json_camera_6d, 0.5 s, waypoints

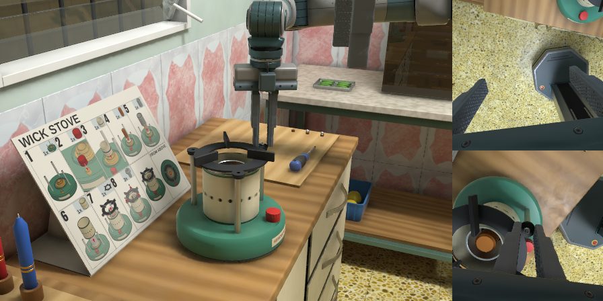R 80 -23 1117, 0 92 38, 100 -2 6, 20. L 170 -143 709, 0 92 38, 6 -38 92, 128. Base. Camera 1455, 0 -92 -38
{"right": {"position": [0.080, -0.023, 1.117], "rotation": [-0.064, -0.383, 0.922, 0.998, -0.022, 0.060], "gripper": 0.020}, "left": {"position": [0.170, -0.143, 0.709], "rotation": [-0.998, -0.021, 0.055, 0.059, -0.380, 0.923], "gripper": 0.128}, "base": [0.000, 0.000, 0.000]}

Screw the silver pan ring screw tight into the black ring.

{"right": {"position": [0.079, -0.022, 1.118], "rotation": [-0.712, -0.270, 0.648, 0.702, -0.271, 0.659], "gripper": 0.020}, "left": {"position": [0.170, -0.143, 0.709], "rotation": [-0.998, -0.021, 0.055, 0.059, -0.379, 0.923], "gripper": 0.128}, "base": [0.000, 0.000, 0.000]}
